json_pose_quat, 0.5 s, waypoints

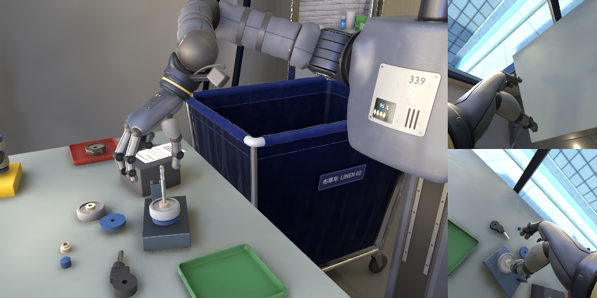R 547 -172 164, 0 0 -100, 100 1 0, 69, tips 14 5 124, 24 89 126, 6 89 125, -10 40 66, -21 39 60. L 465 362 230, 0 0 -100, -100 0 0, 96, tips 15 12 123, 21 -106 124, 4 -106 125, -13 -107 122, -28 -104 102. Base. Camera 764 430 465, -48 -79 -39, -85 52 -1
{"right": {"position": [0.547, -0.172, 0.164], "rotation": [0.000, -0.702, -0.712, 0.002], "gripper": 0.069, "thumb": [0.014, 0.005, 0.124], "index": [0.024, 0.089, 0.126], "middle": [0.006, 0.089, 0.125], "ring": [-0.010, 0.040, 0.066], "little": [-0.021, 0.039, 0.060]}, "left": {"position": [0.465, 0.362, 0.230], "rotation": [0.001, -0.707, 0.707, 0.000], "gripper": 0.096, "thumb": [0.015, 0.012, 0.123], "index": [0.021, -0.106, 0.124], "middle": [0.004, -0.106, 0.125], "ring": [-0.013, -0.107, 0.122], "little": [-0.028, -0.104, 0.102]}, "base": [0.000, 0.000, 0.000]}

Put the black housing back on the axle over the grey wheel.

{"right": {"position": [0.646, -0.084, 0.042], "gripper": 0.070, "thumb": [0.014, 0.004, 0.124], "ring": [-0.010, 0.041, 0.065]}, "left": {"position": [0.466, 0.363, 0.229], "rotation": [0.000, -0.707, 0.707, 0.000]}}
